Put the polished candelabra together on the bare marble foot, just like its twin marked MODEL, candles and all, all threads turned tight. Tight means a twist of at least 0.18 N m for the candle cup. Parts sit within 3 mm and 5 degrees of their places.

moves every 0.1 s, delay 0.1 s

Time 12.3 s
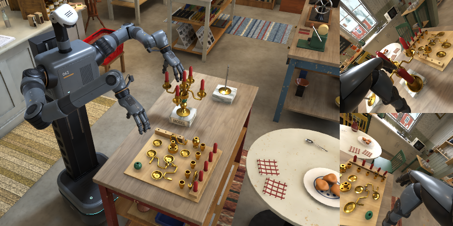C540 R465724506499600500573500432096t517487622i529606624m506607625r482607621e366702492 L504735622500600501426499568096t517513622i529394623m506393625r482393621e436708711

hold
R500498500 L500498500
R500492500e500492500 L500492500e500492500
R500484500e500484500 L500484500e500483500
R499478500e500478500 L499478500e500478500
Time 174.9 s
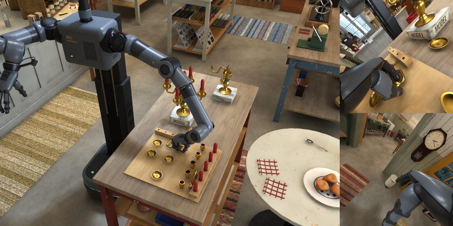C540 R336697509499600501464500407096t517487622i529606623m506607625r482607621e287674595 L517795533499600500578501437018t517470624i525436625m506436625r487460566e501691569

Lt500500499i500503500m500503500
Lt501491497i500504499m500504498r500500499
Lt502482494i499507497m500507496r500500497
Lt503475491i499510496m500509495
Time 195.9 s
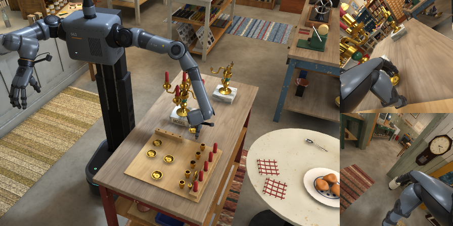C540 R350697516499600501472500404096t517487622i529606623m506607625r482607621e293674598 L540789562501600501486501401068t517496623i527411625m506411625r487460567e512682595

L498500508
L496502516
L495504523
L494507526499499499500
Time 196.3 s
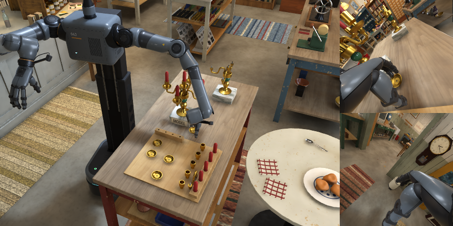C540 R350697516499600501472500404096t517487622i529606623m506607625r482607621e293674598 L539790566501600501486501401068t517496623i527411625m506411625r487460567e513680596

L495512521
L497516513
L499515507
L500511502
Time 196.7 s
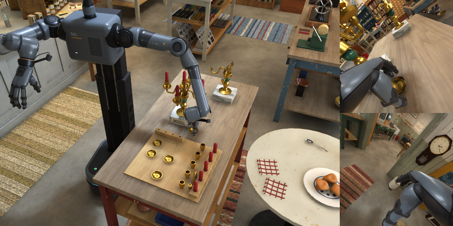C540 R350697516499600501472500404096t517487622i529606623m506607625r482607621e293674598 L538795574502600500487500401068t517496623i527411625m506411625r487460567e514679599

L500507500
hold
hold
R501499501 L500500502r500499501
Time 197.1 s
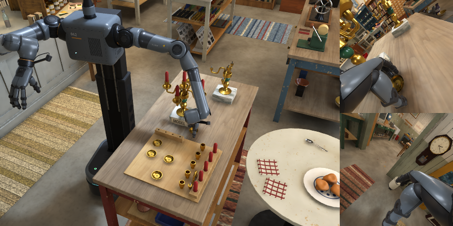C540 R350697516499600501472500404096t517487622i529606623m506607625r482607621e293674598 L538798573502600500487500401068t517496623i527411625m506411625r487460566e514682598

Lt500497500i500503500m500503500
Lt500495500i500505500m500505500
Lt500495500m500505500
L500501502t500495500i500505500m500505500
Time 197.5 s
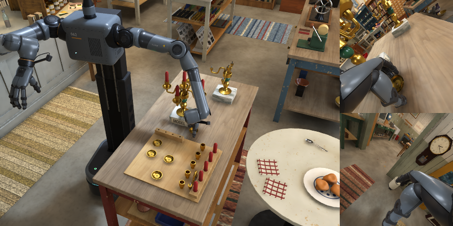C540 R350697516499600501472501404096t517487622i529606623m506607625r482607621e293674598 L538798573502600500487500401062t517493623i527415625m506414625r487460566e514682598

L500501502500501500500t500495500i500505500m500505500
Li500505500m500505500
Lt500495500i500505500m500505500
Lt500495500i500505500m500506500
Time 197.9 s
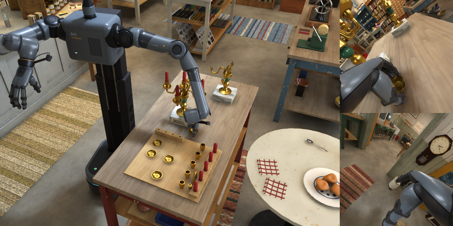C540 R350697516499600501472500404096t517487622i529606623m506607625r482607621e293674598 L538798573502600500487500401053t517489623i527420625m506420625r487460566e514682598

Li500505500m500506500
Lt500495500i500505500m500502500
L501500501t501500500i500505500m500500499
R499500501 L502495495t500498500i500501500m500502499
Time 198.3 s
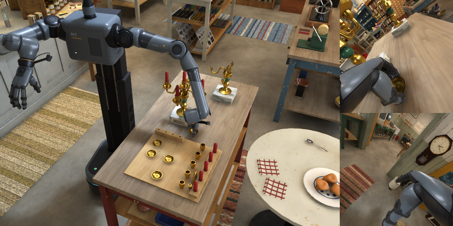C540 R350697516499600501472500404096t517487622i529606623m506607625r482607621e293674598 L538798573502600500487500401047t517488624i526425625m506423625r487460567e514682598

L504489487t501494500i500502500m500505499r500500499
L506482476t500488499i500503499m500507499r500500497
L507475469t500486499i500505499m500507499
L507464467500498500500t500488499r500500497
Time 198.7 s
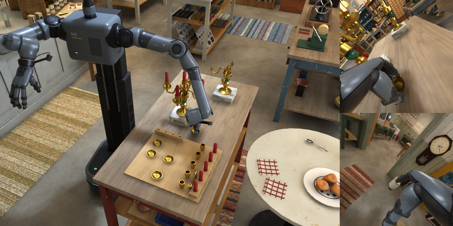C540 R350697516499600501472500404096t517487622i529606623m506607625r482607621e293674598 L540792566502600500487500401044t517487624i526427625m506424625r487460565e513682597

L506453471500495500500t500487498i500505499m500509498r500500497
L505444481500491500500r500500497
R500499501 L503440491500488499500r500500497
L504438499500486499500
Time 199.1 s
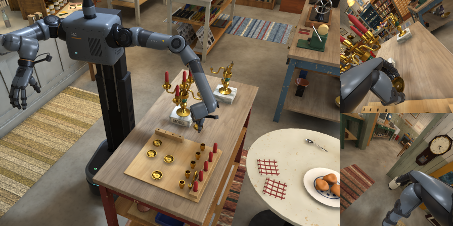C540 R350697516499600501472501404096t517487622i529606623m506607625r482607621e293674598 L542770556502600500497500400043t516486623i526428624m506425625r487460562e513675596

L507439505500485500500r500500497
L515445514500484500500
L525452523500484500500
L535463531500484500500t501487499m500508498r500499498
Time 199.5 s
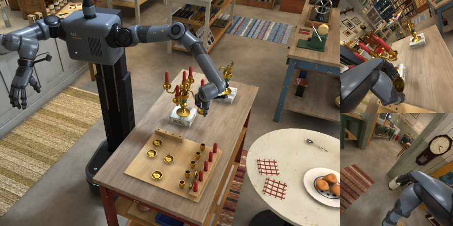C540 R350697516499600501472500404096t517487622i529606623m506607625r482607621e293674598 L547745559503600500519499402043t516486623i526428624m506425625r487460559e513661602

L541473536500484500500
L543481540500484500500
L543485543501484499500r500498499
L538486548501484499500
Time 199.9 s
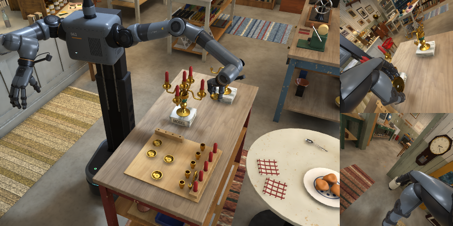C540 R350697516499600501472500404096t517487622i529606623m506607625r482607621e293674598 L565734575503600500543499410043t516486623i526428624m506425625r487459557e513656606

L532487551500484499500
L525486555500484499500
L518486557501485499500
L512486559501485498500
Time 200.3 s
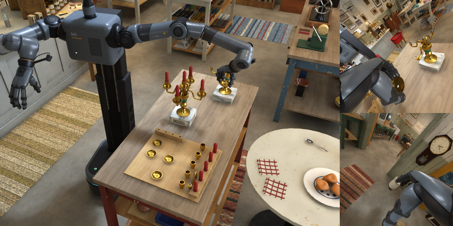C540 R350697516499600501472500404096t517487622i529606623m506607625r482607621e293674598 L579728598503600502563499422043t517486624i526428624m506425625r486457556e514658608

L507489560500485499500
L503496559500485499500
L501505555501486499500
L501516544501489500500
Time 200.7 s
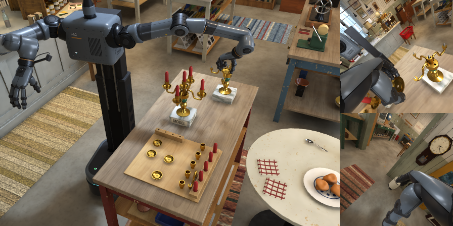C540 R350697516499600501472500404096t517487622i529606623m506607625r482607621e293674598 L582725624504600503579499438043t517486624i526428624m506425625r486457556e515656612

L501526532500493500500
L501529519500495499500
L501527509
L500520503501499500500
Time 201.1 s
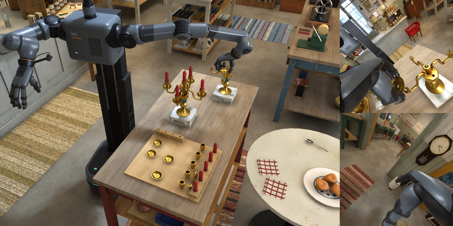C540 R350697516499600501472500404096t517487622i529606623m506607625r482607621e293674598 L583736636504600503585499447043t517486624i526428624m506425625r486457556e517663614

L499514501
L499507501
hold
L500500500499500500500
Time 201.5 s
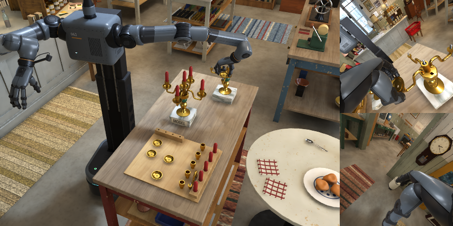C540 R350697516499600501472500404096t517487622i529606623m506607625r482607621e293674598 L583741637503600504585499448043t517486624i526428624m506425625r486457556e518667615

hold
hold
hold
L498502501495500501500
L498505501492500502500
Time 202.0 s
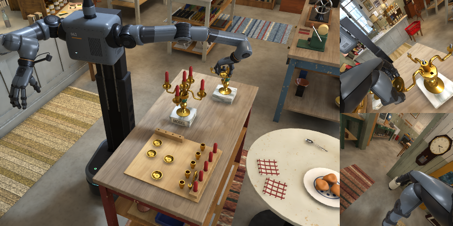C540 R350697516499600501472500404096t517487622i529606623m506607625r482607621e293674598 L583741637503600504585499448043t517486624i526428624m506425625r486457556e518667615

L498507502494500501500
L500508501
L500508500
L500508500
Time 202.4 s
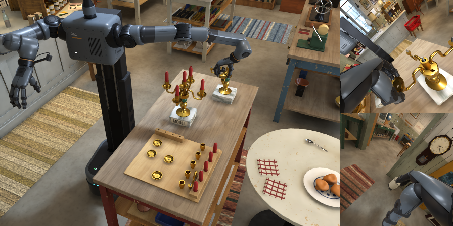C540 R350697516499600501472500404096t517487622i529606623m506607625r482607621e293674598 L583744637502600495585496448043t517486624i526428624m506425625r486457556e519669617

L500508500
L500507500
L501504500500499500500
hold
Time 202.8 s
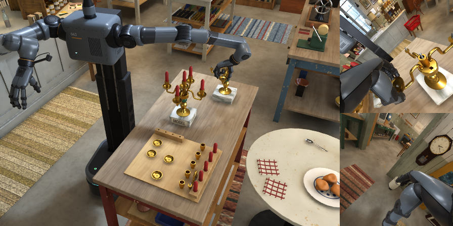C540 R350697516499600501472500404096t517487622i529606623m506607625r482607621e293674598 L583748637502600496585496448043t517486624i526428624m506425625r486457556e519671617

L501500500500498500500
hold
hold
hold
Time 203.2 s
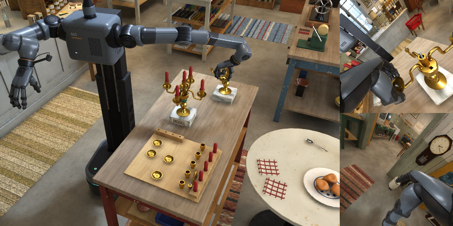C540 R350697516499600501472500404096t517487622i529606623m506607625r482607621e293674598 L583748637501600495586496450043t517486624i526428624m506425625r486457556e519673618

L500500500
L500501500
hold
hold
hold
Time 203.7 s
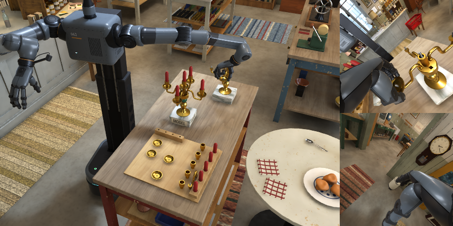C540 R350697516499600501472500404096t517487622i529606623m506607625r482607621e293674598 L583748636502600495586496450043t517486624i526428624m506425625r486457556e520673618

Lt500494500i500502500m500504500
Lt501500500i500501500m500501500
L499499500t500501500i500499500m500499500
Lt500501500i500498500m500498500
L500499500t500501500i500497500m500497500
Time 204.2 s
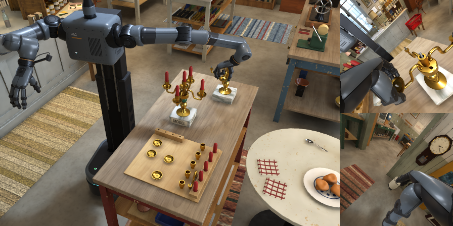C540 R350697516499600501472500404096t517487622i529606623m506607625r482607621e293674598 L583748637502600496586496450047t517488624i526427624m506424625r486457556e519673618

L500497500t500502500i500497500m500497500
L500490500t500504500i501493500m500494499r500501504
L500482499500499500500t500502500i501493500m500496499r500503506
L499471496500497500500t500499500r500502507
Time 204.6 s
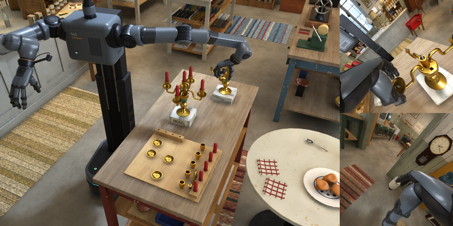C540 R350697516499600501472500404096t517487622i529606623m506607625r482607621e293674598 L583745636502600495586496450054t517491624i526421625m506419625r487458558e519672618

L496463489500495500500t500499500r500501506
L493462473501490500500t500499500r500500504
L489467457501484500500r500500503
L487478447500480500500
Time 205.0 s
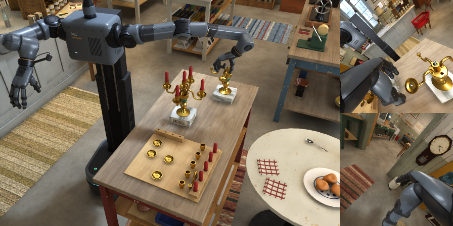C540 R350697516499600501472500404096t517487622i529606623m506607625r482607621e293674598 L581730628503600496592496461056t517490624i527418624m506417624r487459565e517663615

L486490442500478501500
L486499439500478501500
L486504439500478501500
L486506439500477501500
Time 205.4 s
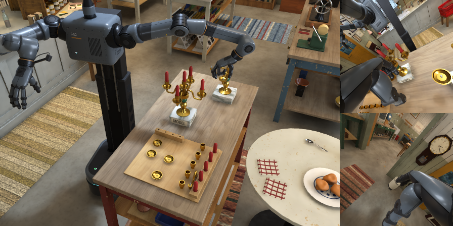C540 R350697516499600501472500404096t517487622i529606623m506607625r482607621e293674598 L574726603504600497600496492056t517490624i527418624m506417624r487459566e515656612

L486508439500477501500
L486508439500478500500
L486509439500478500500
L486508438499477501500
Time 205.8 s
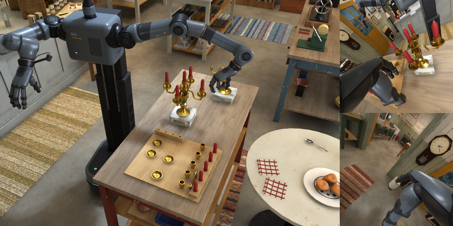C540 R350697516499600501472500404096t517487622i529606623m506607625r482607621e293674598 L568729577504600499596497526056t517490624i527418624m506417624r487459566e514655610

L485509439499477501500
L487508444499480500500
L488507448499483500500
L489507455499487500500
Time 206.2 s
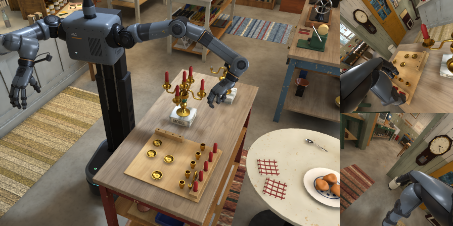C540 R350697516499600501472500404096t517487622i529606623m506607625r482607621e293674598 L561732552503600500583498555056t517490624i527418624m506417624r487459566e514656608

L491506462499490500500
L494504470499494500500
L495503477
L497502487
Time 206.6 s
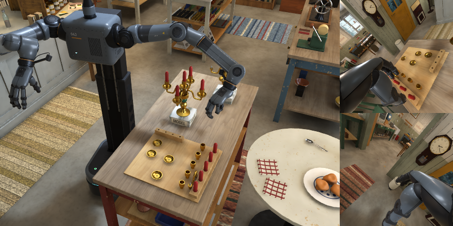C540 R350697516499600501472500404096t517487622i529606623m506607625r482607621e293674598 L557734536502600499576499565056t517490624i527418624m506417624r487459566e514661605

hold
hold
hold
hold
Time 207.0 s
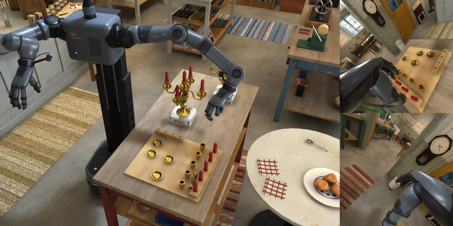C540 R350697516499600501472500404096t517487622i529606623m506607625r482607621e293674598 L557734534502600499576499565056t517490624i527418624m506417624r487459566e515664604

hold
L500500501
hold
hold
hold
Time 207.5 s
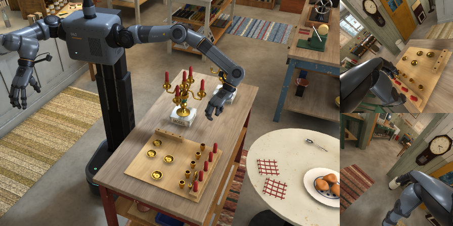C540 R350697516499600501472500404096t517487622i529606623m506607625r482607621e293674598 L557734535502600499576499565056t517490624i527418624m506417624r487459566e515663604

L500500500 B504500496
B516500485
B528499472
R496504494 L497501493 B532499466
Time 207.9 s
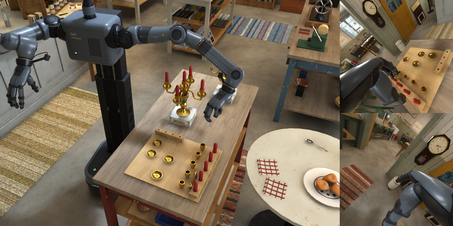C540 R346696515499600500469500405096t517487622i529606623m506607625r482607621e292674597 L553734528502600498577500564056t517490624i527418624m506417624r487459566e513663600

B525499474
hold
R504495508 L503497509
hold
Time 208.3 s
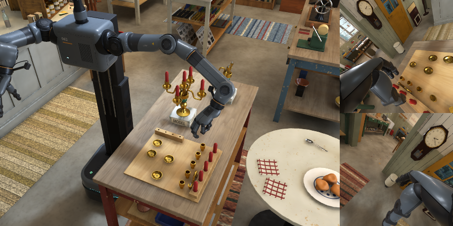C540 R330699505500600502463502407096t517487622i529606623m506607625r482607621e284674596 L538735504503600500581498558056t517490624i527418624m506417624r487459566e505664581

hold
hold
hold
hold
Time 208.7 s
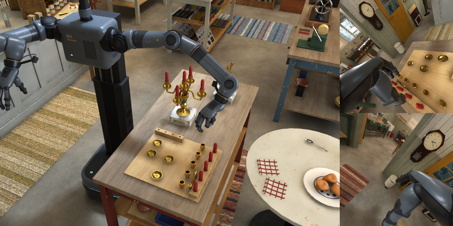C540 R336695512499600500464499407096t517487622i529606623m506607625r482607621e285674595 L544734513502600498581500559056t517490624i527418624m506417624r487459566e506663583

hold
hold
hold
R502497506 L499505501499499500500t500496500i500504500m500504500
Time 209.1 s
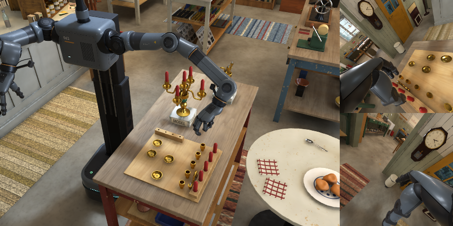C540 R334698508500600501464501407096t517487622i529606623m506607625r482607621e284674595 L541735509502600499581499559056t517490624i527418624m506417624r487459566e505663583

L493514493500497500500t500495500i500505500m500505500
L487524484501491500500t500495500i500505500
L484531480500486500500t500496500i500504500m500504500
R500500499 L481539479499480500500t500499500i500501500m500501500
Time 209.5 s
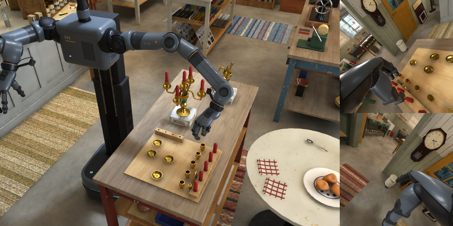C540 R334697509499600501464500407096t517487622i529606623m506607625r482607621e284674595 L538742505502600499575499566047t517485624i526422624m506422624r487459566e506664582

L479544478499476500500t500496500i500502500m500502500r500500499
L479546478500475500500t500499500r500500501
L480545477500475500500t500498500r500501500
L482541479499478500500t500493499i500504500m500504500r500500499
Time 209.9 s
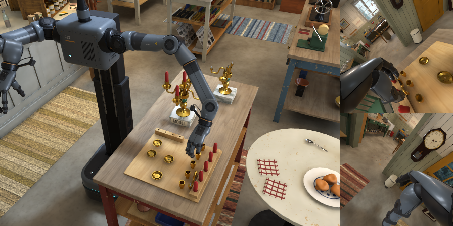C540 R334697509499600501464500407096t517487622i529606623m506607625r482607621e285674595 L529761496501600500548500588042t517483624i526424625m506424624r487460566e506667581

L485536483499482500500t500499500i500500501m500501500r500501500
L489530488499486499500i500499500r500500501
L493524492499491499500m500498500r500500501
L496518496499495500500t500502500
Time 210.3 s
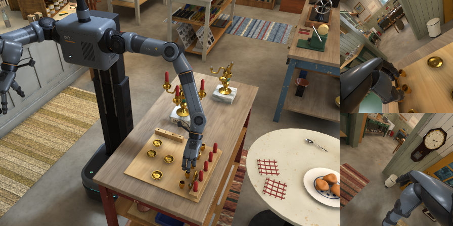C540 R334697508499600501464500407096t517487622i529606623m506607625r482607621e285674595 L523776490501600499524501597039t517481624i526425625m506425624r487460567e505675579

L498512497
L500506499
L500502500500500499500
hold
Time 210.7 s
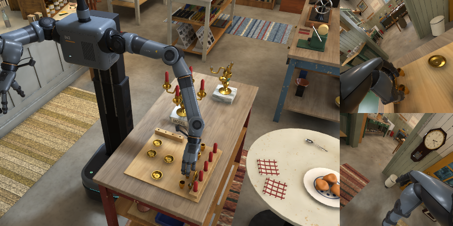C540 R334697509499600501464500407096t517487622i529606623m506607625r482607621e285674595 L523781489501600499522501598041t517482624i526424625m506424624r487460567e505680578

hold
hold
hold
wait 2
L499499499
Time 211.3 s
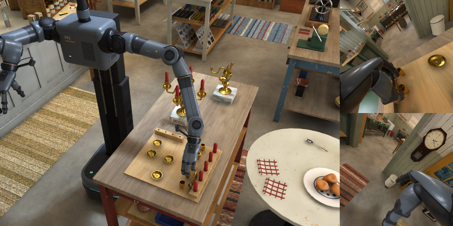C540 R334697509499600501464500407096t517487622i529606623m506607625r482607621e285674595 L523781489501600499522501598041t517482624i526424625m506424624r487460567e505680578

hold
hold
hold
L502506502
L504512504
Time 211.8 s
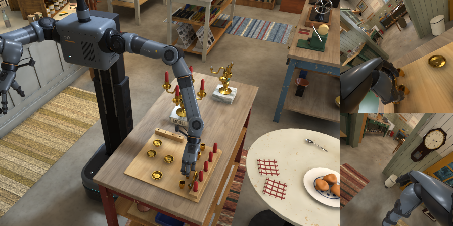C540 R334697509499600501464500407096t517487622i529606623m506607625r482607621e285674595 L522780488501600499522501598041t517482624i526424625m506424624r487460567e505680578

L503516503
L502517501501500500500
L500515500
L499510500
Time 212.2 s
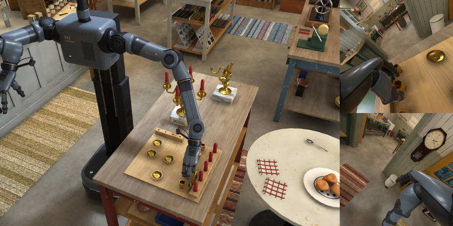C540 R334697509499600501464500407096t517487622i529606623m506607625r482607621e285674595 L524787490501600499522500598041t517482624i526424625m506424624r487460567e504685577

hold
L500501500
hold
hold
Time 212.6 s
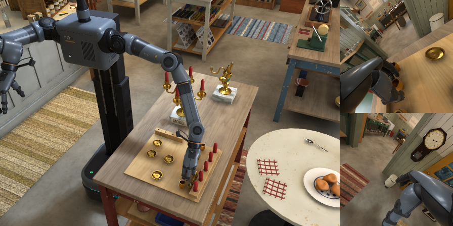C540 R334697509499600501464500407096t517487622i529606623m506607625r482607621e285674595 L524790489501600500521500598041t517482624i526424625m506424624r487460567e504688577

Lt500497500i500502500m500502500
Lt500495500i500505500m500505500
Lt500495500
Lt500495500i500505500m500505500
Lt500496500i500505500m500505500
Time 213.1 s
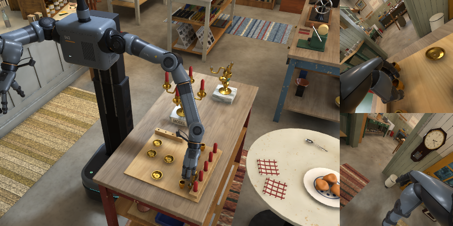C540 R334697509499600501464500407096t517487622i529606623m506607625r482607621e285674595 L524790489501600500521500598034t517478624i526428625m506428624r487460567e504688577

Lt500496500i500505500m500505500
Lt500496500i500505500m500505500
Lt500496500i500505500m500505500
Lt500496500i500505500m500505500
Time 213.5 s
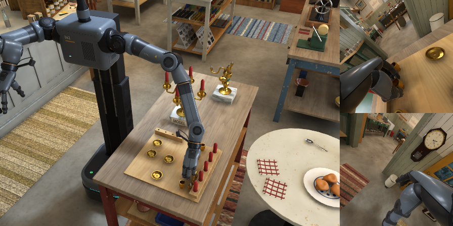C540 R334697509499600501464500407096t517487622i529606623m506607625r482607621e285674595 L524790489501600500521500598024t517474624i525434625m506434624r487460567e504688577

Lt500501500i500505500m500499500
Lt501493498i500502499m500502499r500500499
Lt501486496i500505498m500505497r500500497
L500499501t502482495i500506498m500507497
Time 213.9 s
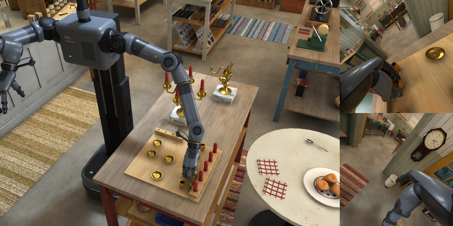C540 R334697509499600501464500407096t517487622i529606623m506607625r482607621e285674595 L524790489501600500521500598021t517474624i525437625m506436625r487460567e504688577

L501491501t501487497i500506498m500506498r500500497
L502482501r500500497
L502471502499499500500i499507498r500500497
L504461504t501487497m500507498r500500497
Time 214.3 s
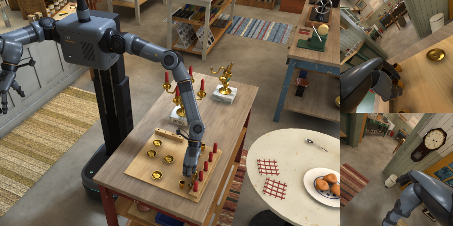C540 R334697509499600501464500407096t517487622i529606623m506607625r482607621e285674595 L524786490501600500522500598019t517471623i525436624m506436624r487460563e504684577

L510453510500498500500t501486496r500500497
L517449517501497500500t502484496i499508498m500508497
L526453524501496500500t502483494i499509497m500509496r500499497
L532460530500495500500t502483495
